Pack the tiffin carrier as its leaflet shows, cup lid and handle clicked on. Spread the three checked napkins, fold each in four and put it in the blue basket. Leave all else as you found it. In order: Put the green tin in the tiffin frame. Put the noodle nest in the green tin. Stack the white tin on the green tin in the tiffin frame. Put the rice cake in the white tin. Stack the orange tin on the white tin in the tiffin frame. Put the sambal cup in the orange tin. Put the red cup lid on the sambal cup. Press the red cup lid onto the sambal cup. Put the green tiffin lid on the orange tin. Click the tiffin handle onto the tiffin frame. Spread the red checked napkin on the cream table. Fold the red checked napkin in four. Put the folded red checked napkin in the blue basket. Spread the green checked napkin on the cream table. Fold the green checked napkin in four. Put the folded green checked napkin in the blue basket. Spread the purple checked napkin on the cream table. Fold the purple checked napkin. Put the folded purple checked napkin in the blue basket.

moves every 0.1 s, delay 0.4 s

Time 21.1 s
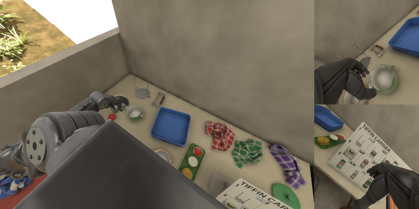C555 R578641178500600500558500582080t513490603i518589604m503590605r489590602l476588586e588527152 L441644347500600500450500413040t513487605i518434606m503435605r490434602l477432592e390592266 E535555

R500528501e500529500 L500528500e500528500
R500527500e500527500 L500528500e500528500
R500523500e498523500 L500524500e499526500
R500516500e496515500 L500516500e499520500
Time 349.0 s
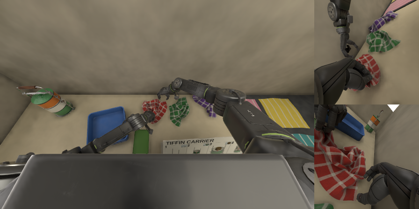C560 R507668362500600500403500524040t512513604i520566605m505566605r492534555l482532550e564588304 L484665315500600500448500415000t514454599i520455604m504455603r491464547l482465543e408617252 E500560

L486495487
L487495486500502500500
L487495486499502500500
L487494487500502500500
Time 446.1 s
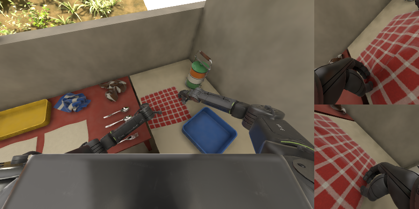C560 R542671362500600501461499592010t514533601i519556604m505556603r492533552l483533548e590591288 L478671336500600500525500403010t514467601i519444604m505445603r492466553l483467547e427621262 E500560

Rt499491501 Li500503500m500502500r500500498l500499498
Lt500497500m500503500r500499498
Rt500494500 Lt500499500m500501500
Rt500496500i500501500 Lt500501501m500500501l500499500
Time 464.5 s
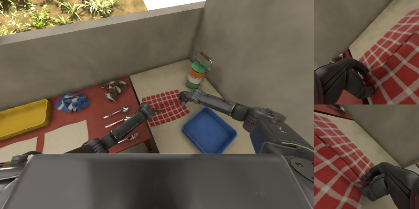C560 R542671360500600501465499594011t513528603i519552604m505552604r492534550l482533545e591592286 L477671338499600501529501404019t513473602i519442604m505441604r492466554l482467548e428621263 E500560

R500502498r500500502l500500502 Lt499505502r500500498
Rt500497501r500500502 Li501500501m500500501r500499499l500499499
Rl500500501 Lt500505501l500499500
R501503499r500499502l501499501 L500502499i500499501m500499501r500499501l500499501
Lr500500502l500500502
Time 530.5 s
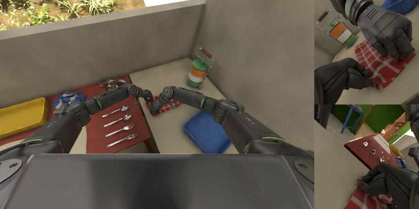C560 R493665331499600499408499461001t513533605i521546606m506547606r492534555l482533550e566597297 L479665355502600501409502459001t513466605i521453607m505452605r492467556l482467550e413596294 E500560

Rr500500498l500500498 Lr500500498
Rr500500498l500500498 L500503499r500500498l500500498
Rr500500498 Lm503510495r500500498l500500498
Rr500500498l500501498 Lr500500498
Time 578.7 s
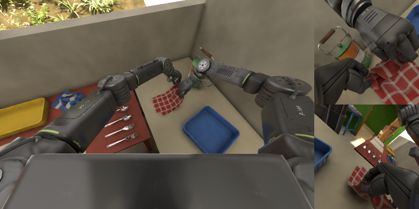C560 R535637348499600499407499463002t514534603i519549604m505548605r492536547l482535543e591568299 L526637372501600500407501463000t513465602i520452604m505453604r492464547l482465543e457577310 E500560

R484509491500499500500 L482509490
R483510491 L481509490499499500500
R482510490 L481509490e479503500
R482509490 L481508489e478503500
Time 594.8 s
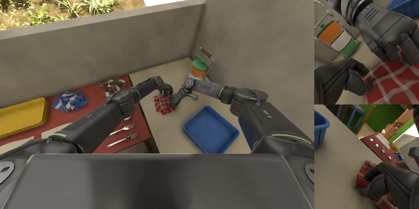C560 R525665344499600499408499462016t513526604i519554605m505555604r492534553l482534548e578584301 L515666368500600500409500459011t513470602i520447605m505447605r491465551l482466546e460589303 E500560

Rt500504499i500501500m500499500 Lt500505502i500501500m500502500r500500501l501501502
Rt501511498i500497500m500496499r500500499l501500499 Li500502500l501501502
Rt501517496i500494499m500493498r500500497l500500498 Ll500501502
R499500499t502516495i500493498m500493497 L497500498t500505501
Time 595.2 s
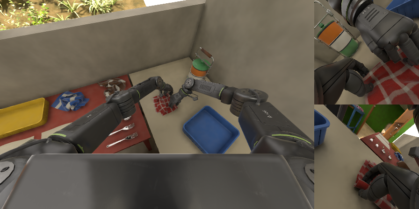C560 R525665344499600499408499462022t513521604i519555605m505557605r492533555l482533549e578584301 L515665368500600500409500459019t513474603i520443605m505443605r492466555l482467547e460589303 E500560

Rt501512496i499494498m500494498l501500498 Lt500501501i500501500m500501500l500500501
Ri499494499m500495499r500500498l501501498 Lt500496499i500503499m500503499r500500499l500499500
Rr500500498 Lt501489496i499506498m500506497r500500497l501499498
R499501499t500507497i500496499m499496499r500500498l500500498 Lt501483494i499509498m499509497
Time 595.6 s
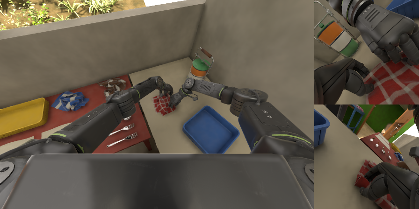C560 R525665344499600499408499462008t513532602i519553605m505552604r492534553l482533548e578584301 L516665368500600500409500459017t513474604i520444605m505445605r492466556l482468549e460589303 E500560

Rt500508497i500495498m499495498r500500498l500500498 Ll501500498
R500500499r500500498 Lr500500498l500500498
R500500499r500501498l500501498 Li499505499m500504499r500500498
Rt500509497 Lt500492497m500505498r500500498l500500498
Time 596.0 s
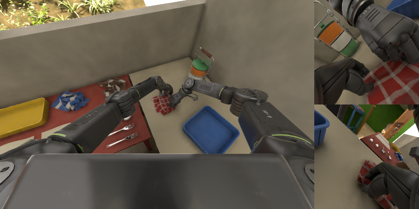C560 R525665344499600499408499462001t514536601i519549604m505549603r492534551l483533546e578584301 L515666368500600500409500459003t514466601i519450604m505450603r492466553l482467548e460589303 E500560

Ri499495499r500501499 L498500498i499506498r500500498
Rr500501499l500501499 Lt500491497m500506498r500500498l500499498
R499501499 Lr500500498
Rt500509496m500494498 Lr500499498l500499498
Ri500494498r499501499 Li499507498
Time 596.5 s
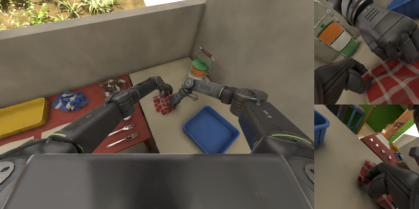C560 R525665344500600499408499462000t514536602i519549604m505549603r492534548l482534544e578584300 L515665368500600500409500459000t514464601i519451604m505452604r492467551l482467546e459589303 E500560

Lt500491496r500499499l500499499
R500500499t500510496 Lm500507497r500499499
Lt500490496
hold
Lr499499499
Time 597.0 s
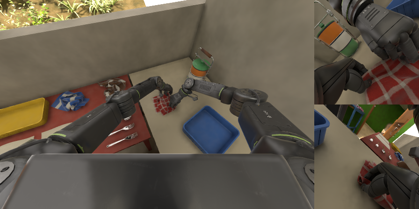C560 R525665344499600499408499462000t515536602i520549604m505549604r491536547l482535543e578584301 L515666368500600500409500459000t514463602i519451605m505452604r492466548l482465543e460589303 E500560

L498500497
hold
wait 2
R499495499 L498494498
R498489498 L497488497
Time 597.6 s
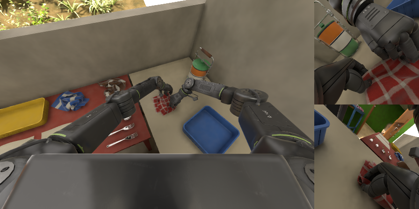C560 R525665344499600499408499462000t515536602i520549604m505549604r491536547l482535543e578584301 L515665368500600500409500459000t514463602i519451605m505452604r491464547l482465543e459590303 E500560

R496480497 L496479496
R494472495m500494498 L494473495
R492468494 L492469493
R491467493 L491468492
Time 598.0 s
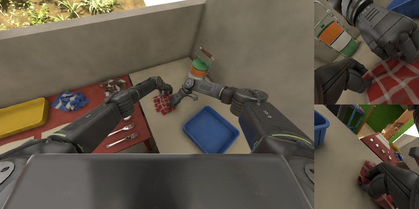C560 R525665343500600499408499462000t515536602i520549604m505549604r491536547l482535543e579583300 L515665368500600500409500459000t514464602i519451605m505452604r491464547l482465543e456590303 E500560

R489468493t500511496e508483503 L489468492
R488469493i499493498e507483503 L489468492
R487469493e505483504 L488469492
R487469492500501500500m499493497 L488469492500501500500
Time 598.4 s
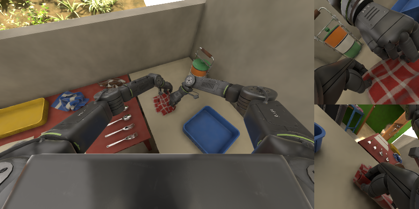C560 R524656342500600500408500462000t515536602i520549604m505548604r491536547l482535543e583578300 L513656367500600501409500459000t514464602i519451605m505452604r491464547l482465543e444588306 E500560

R487469492t500512495 L488469492e477485504
R487469492 L488469492e479485504
R487470491500503500500 L489469491499503500500e481485503
R486471489499505500500 L489470490499505499500e482487502
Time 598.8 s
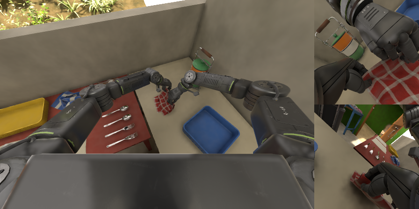C560 R520645340500600500408500462000t515536603i520549605m505548604r491536547l482535543e586572301 L510646365500600501409500459000t514464602i519451605m505452604r491464547l482465543e434584307 E500560

R486471488499507500500i498492497 L490470489499507499500
R485472486500508501500 L491470488500509500500
R484473486500509501500 L492469487500510500500
R484473485500510500500 L493470487500511500500
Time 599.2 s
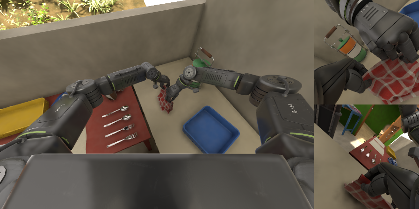C560 R516635338500600500407500464000t515536603i520549605m505548604r491536547l482535543e588567301 L506636362500600501408500461000t514464602i519451605m505452604r491464547l482465543e426579308 E500560

R483476485500510500500 L493474486500512500500
R483480485500511500500 L493480485499512500500
R482485483500512501500e500487502 L493485484499513500500
R481488483500513501500 L492488484500513500500
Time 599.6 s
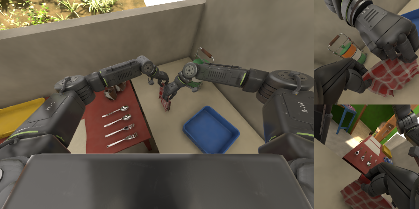C560 R511626334500600500404500473000t514536603i519549605m505548604r491536547l482535543e591563301 L503626359500600501405501470000t514464602i519451605m505453604r491464547l482465543e421575309 E500560

R480490482500514500500 L493490482500514500500
R480490482499514500500 L492491482500514500500
R479490482499514500500 L493491482500514500500
R479491482500514501500 L493491482500514500500
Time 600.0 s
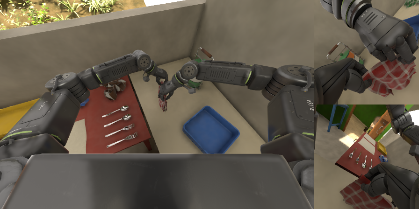C560 R505620329500600500401500486000t514536603i519549605m505548604r491536547l482535543e591558301 L501619354500600501401500484000t514464602i519451605m505453604r491464547l482465543e417573308 E500560

R479491482500514501500 L493491482500514500500
R480491482500514501500 L492492482499513500500
R480491482500514500500 L493492482499513500500
R480491482500514500500 L493492483499513500500
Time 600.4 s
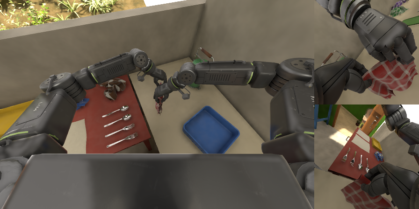C560 R498617323500600500400500502000t514536603i519549605m505548604r491536547l482535543e590554303 L499617349501600501400501500000t514464602i519451605m505453604r491464547l482465543e415573307 E500560

R483492485500512500500e488499507 L494492485500512500500
R487494488500510500500 L495494489500509500500
R492496493 L497496493500506500500
R496498495
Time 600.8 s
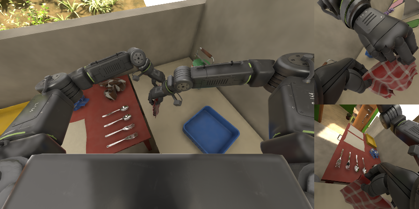C560 R492614318499600500402499518000t514536603i519549605m505548604r491536547l482535543e586553305 L496614343501600501401501515000t514464602i519451605m505453604r491464547l482465543e412572307 E500560

hold
hold
hold
L500499498
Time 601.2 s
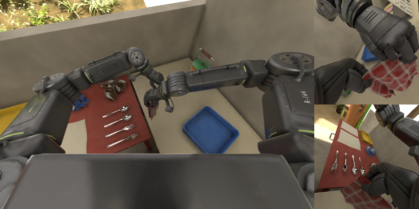C560 R488613315500600500404500528000t514536603i519549605m505548604r491536547l482535543e583554307 L495613340501600501403501525000t514464602i519451605m505453604r491464547l482465543e412572306 E500560

hold
hold
hold
hold
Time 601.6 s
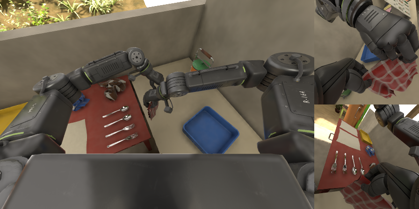C560 R487613314500600500404500529000t514536603i519549605m505548604r491536547l482535543e583554307 L495613340501600500403501526000t514464602i519451605m505453604r491464547l482465543e412572306 E500560

B500500499
B501499492
B502499479
B503498465
B504497454
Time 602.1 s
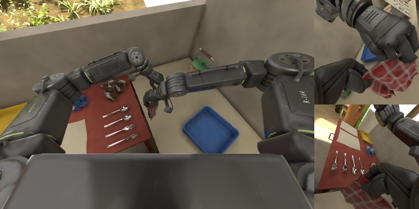C560 R487613314500600500404500528000t514536603i519549605m505548604r491536547l482535543e583554307 L495613340501600500403501526000t514464602i519451605m505453604r491464547l482465543e412572306 E500560

B505496444
B506496435
B506495428
B506495425
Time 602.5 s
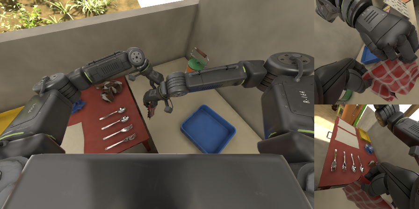C560 R488613314500600500404500529000t514536603i519549605m505548604r491536547l482535543e586554306 L495613340501600500403501526000t514464602i519451605m505453604r491464547l482465543e414572308 E500560

B507495423
B507495424
B506495427
B505496433
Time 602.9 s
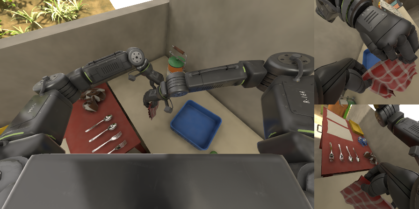C560 R488613314500600500404500529000t514536603i519549605m505548604r491536547l482535543e586554304 L495613339501600500403501526000t514464602i519451605m505453604r491464547l482465543e415572309 E500560

B505496440
R499499498 B505497450
B504498462
B502499474
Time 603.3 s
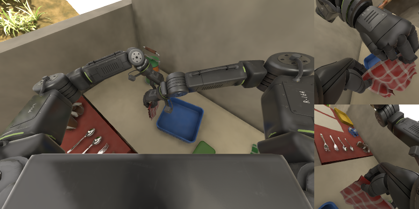C560 R487613314499600500404500529000t514536603i519549605m505548604r491536547l482535543e585554305 L495613339501600500403501526000t514464602i519451605m505453604r491464547l482465543e414572308 E500560

B501499487
hold
hold
hold
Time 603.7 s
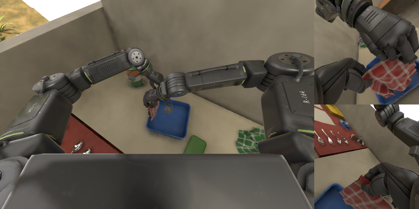C560 R487613314499600500404499528000t514536603i519549605m505548604r491536547l482535543e583554306 L495613339501600500403501526000t514464602i519451605m505453604r491464547l482465543e412572307 E500560

hold
hold
hold
hold
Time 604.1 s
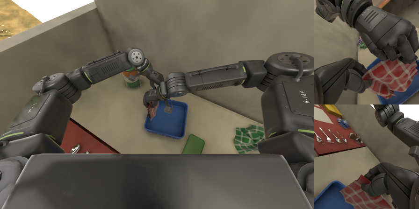C560 R487613314500600500404500528000t514536603i519549605m505548604r491536547l482535543e583554307 L495613340501600500403501526000t514464602i519451605m505453604r491464547l482465543e412572306 E500560

hold
hold
hold
R500500499 L500500499
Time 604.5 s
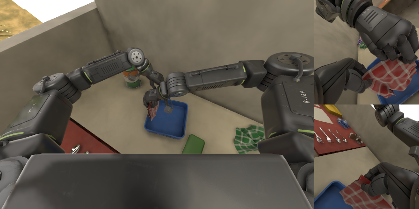C560 R487613314500600500404500528000t514536603i519549605m505548604r491536547l482535543e583554307 L495613340501600500403501526000t514464602i519451605m505453604r491464547l482465543e412572306 E500560

R500503499 L500503499
R499507499 L499507499
R498513498 L498513499
R498518498 L498518499
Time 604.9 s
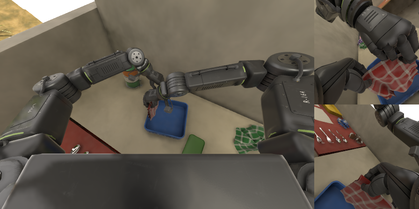C560 R487613314500600500404500528000t514536603i519549605m505548604r491536547l482535543e583554307 L495613340501600500403501526000t514464602i519451605m505453604r491464547l482465543e412572306 E500560

R498521499 L497521500500499500500
R498522499 L497521500
R497522499 L497522500
R498522498500499501500 L498522499
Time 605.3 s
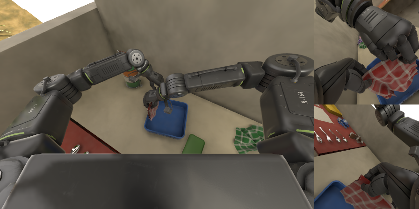C560 R487616314500600500404500529000t514536603i519549605m505548604r491536547l482535543e583557307 L494616340501600500403501526000t514464602i519451605m505453604r491464547l482465543e412574306 E500560

R499522498 L499522499
R501522498 L501522499
R503522498 L503521498
R505521498 L505521497500499501500
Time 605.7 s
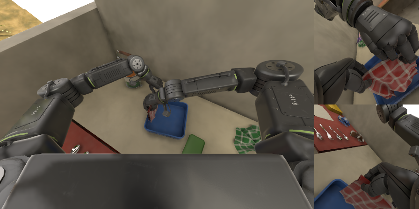C560 R486624314500600500404500528000t514536603i519549605m505548604r491536547l482535543e581562307 L494624340501600500403501525000t514464602i519451605m505453604r491464547l482465543e412578304 E500560

R508521497 L507520497
R510519496 L510519496
R512518495 L511519496501500500500
R513517495e507506494 L513517495
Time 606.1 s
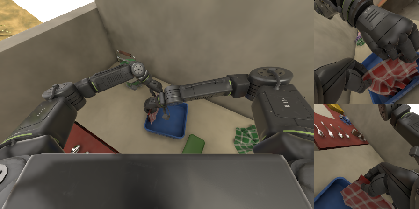C560 R486631314499600500404499528000t514536603i519549605m505548604r491536547l482535543e581567306 L494631340501600500403501525000t514464602i519451605m505453604r491464547l482465543e414581303 E500560

R513518495 L514517495e513506502
R514517495 L514517495
R515516495 L515516495
R516515495 L515515495
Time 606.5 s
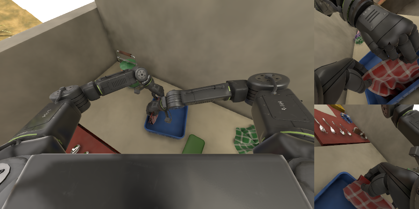C560 R490638313499600500404499528000t514536603i519549605m505548604r491536547l482535543e584571303 L497638339500600500403500525000t514464602i519451605m505452604r491464547l482465543e417585303 E500560

R517514495 L517514494
R517513495 L517513494
R517513494 L518512494
R517513493 L517512494
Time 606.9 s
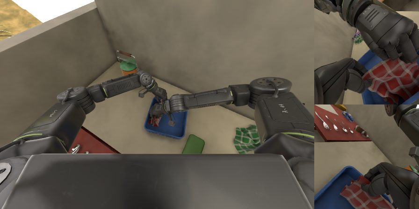C560 R495644312499600500404499528000t514536603i519549605m505548604r491536547l482535543e587573300 L502644338500600500403500525000t514464602i519451605m505452604r491464547l482465543e421587303 E500560

R518513494 L518512494
R518513494 L517512494
R518512494 L518512494
R518512494 L518512494
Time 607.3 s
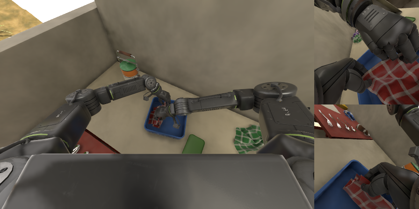C560 R500648311499600500404499528000t514536603i519549605m505548604r491536547l482535543e591574297 L508648336500600500403500525000t514464602i519451605m505452604r491464547l482465543e427589303 E500560

R518511494 L518511494
R518511494 L518510494
R518510494 L518510494
R518510493 L519510493
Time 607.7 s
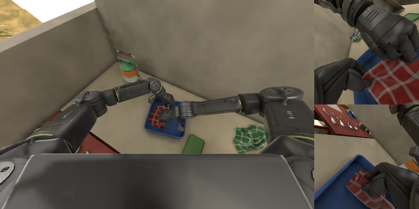C560 R506653309499600500404499528000t514536603i519549605m505548604r491536547l482535543e595575293 L514653335500600500403500525000t514464602i519451605m505452604r491464547l482465543e432592303 E500560

R519510493 L519510493
R519511494 L519510494
R518512494 L518511494
R517512495 L517512494
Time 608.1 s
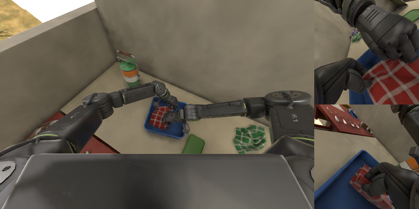C560 R513656307499600500404499528000t514536603i519549605m505548604r491536547l482535543e599575290 L520656333500600500403500525000t514464602i519451605m505452604r491464547l482465543e439593302 E500560

R514511495 L513511495
R510509496 L510508496
R505505497 L506504497
R502502498
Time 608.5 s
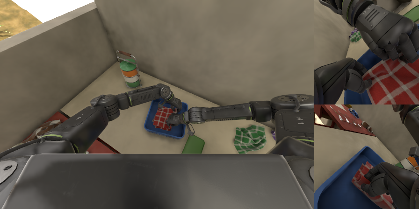C560 R519660306499600500404499528000t514536603i519549605m505548604r491536547l482535543e602575286 L526660331500600500403500525000t514464602i519451605m505452604r491464547l482465543e445595301 E500560

L500500499
hold
hold
hold
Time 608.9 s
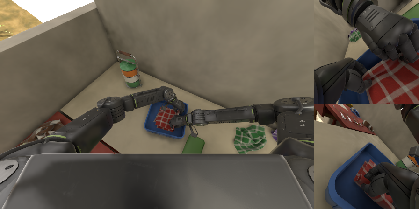C560 R522663305498600500404498528000t514536603i519549605m505548604r491536547l482535543e603575285 L530663330500600500403500525000t514464602i519451605m505452604r491464547l482465543e449596300 E500560

hold
hold
L499500500
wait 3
R500502499 L500500499
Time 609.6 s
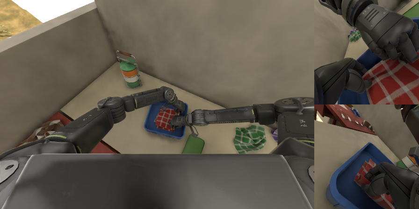C560 R523663305499600500404499528000t514536603i519549605m505548604r491536547l482535543e603575285 L530663330500600501403500525000t514464602i519451605m505452604r491464547l482465543e449596300 E500560

R500503499 L501501499
R501503498t500507497i500495498m500496498r500500501l500500501 L502502499t500494498i500505498m500504498r500500501l500500501
R502502498t499498500i500499500m501501500r500498505l500499502 L502501498t499503501i501500500m500499500r500501503l500501502
R503501498t498488502i501506501m501507501l501498506 L502500498t499512502i501494500m500492501r501502507l501502506
R503501498t498490502i500503501m501504501r500499507l500499504 L502499498t499510503i500496501m500495501r500501504l501501504
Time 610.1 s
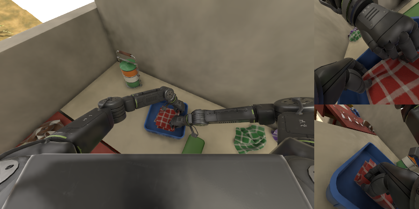C560 R523664305499600500404499528000t514536603i519549605m505548604r491536547l482535543e603575285 L531664330500600501403500525000t514464602i519451605m505452604r491464547l482465543e450596300 E500560

R503500498t499485501i500509500m500508500 L502499498t499514502i500491501m500491501
R503499498t500496500i500502500m500502500l500500501 L502499498t500505500i500497500m500498500r500500502l500500501
R502499498t500494500i500506500m500506500l500500501 L503499498t500507500i500494500m500493500l500500501
R502499498t500499500i500502500m500502500 L503499498t500501500i500500499m500499500
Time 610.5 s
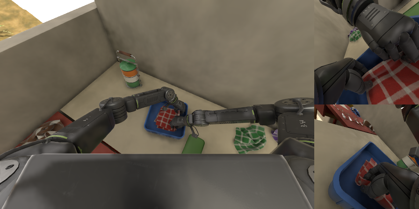C560 R524664304499600500404499528011t513528604i520553605m505553605r491534552l482533547e604575284 L531664330500600501403500525012t513472604i520447605m505447605r492466552l482467548e451596300 E500560

R501496499t500495500i500505500m500506500l500500501 L502496498t500505500i500495500m500494500r500500502l500500501
R501493499t500498500i500501500m500502500l501500501 L501493498t500502500i500498500m500498500e500494504
R500487499t500496500i500504500m500504500 L499486499t500504500i500495500m500495500r500500501
R499481499i500502500m500502500 L499480499t500502500i500498500m500498500
